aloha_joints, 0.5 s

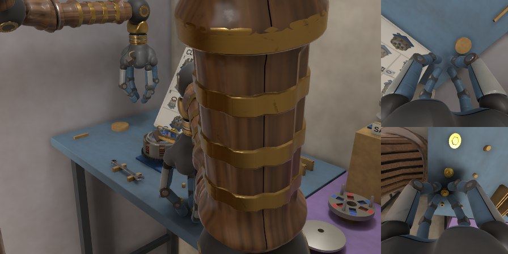R joints 9 9 -63 102 8 -106 91, 402 121 841, -1 -1 -100, 82 -57 0, 30, tips 0 -25 179, 25 0 179, 0 24 179, -25 0 179. L joints 78 55 -82 79 54 -90 -5, 614 642 933, 0 0 -100, -100 6 0, 26, tips 0 23 179, 23 0 179, 0 -23 179, -23 0 179. Torso joints 516. Base. Camera -71 -396 1307, 62 70 -36, 75 -66 1
[1.357, 0.956, -1.423, 1.377, 0.934, -1.575, -0.084, 0.13, 0.000, 0.023, 0.179, 0.023, 0.000, 0.179, 0.000, -0.023, 0.179, -0.023, 0.000, 0.179, 0.150, 0.149, -1.101, 1.776, 0.140, -1.847, 1.587, 0.15, 0.000, -0.025, 0.179, 0.025, 0.000, 0.179, 0.000, 0.024, 0.179, -0.025, 0.000, 0.179, 0.516, 0.000, 0.000, 0.000]

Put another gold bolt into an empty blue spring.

[1.357, 0.956, -1.423, 1.377, 0.934, -1.575, -0.084, 0.14, 0.000, 0.022, 0.179, 0.023, 0.000, 0.179, 0.000, -0.023, 0.179, -0.023, 0.000, 0.179, 0.143, 0.156, -1.100, 1.770, 0.145, -1.844, 1.593, 0.10, 0.000, -0.018, 0.179, 0.020, 0.000, 0.179, 0.000, 0.019, 0.179, -0.018, 0.000, 0.179, 0.516, 0.000, 0.000, 0.000]
